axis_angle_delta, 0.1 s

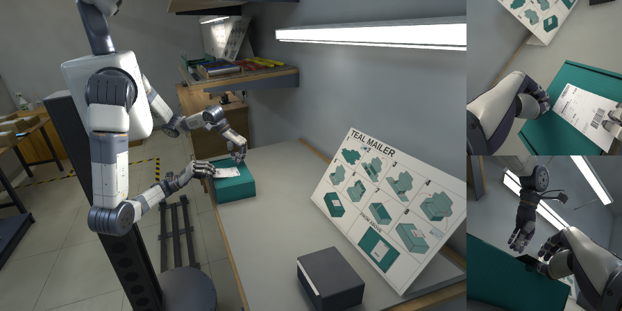R 319 -35 1014, 95 -9 -31, 31 -6 95, 9, tips 15 31 124, 21 56 125, 4 55 125, -13 55 121, -27 55 110. L 437 -8 1020, -9 -8 -99, -82 57 3, 0, tips 14 -44 123, 21 -50 125, 4 -48 124, -12 -51 121, -27 -53 110. Base. Camera 223 -960 1540, 18 87 -45, 96 -26 -11

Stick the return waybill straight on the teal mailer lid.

right position: 0.0 0.0 0.0; rotation: -0.40 0.83 -0.40 0.1; gripper: 0.5; thumb: -0.1 0.0 0.0; index: 0.0 -0.4 0.0; middle: 0.0 -0.5 0.0; ring: 0.0 -0.3 0.0; little: 0.0 -0.2 0.0
left position: -2.1 3.2 0.2; rotation: -0.09 -0.09 -0.99 4.0; thumb: 0.3 -1.8 -0.8; index: -0.1 1.1 -0.5; middle: 0.0 0.3 -0.1; ring: 0.0 -0.1 0.0; little: 0.0 0.0 0.0
base: 0.0 0.0 0.0
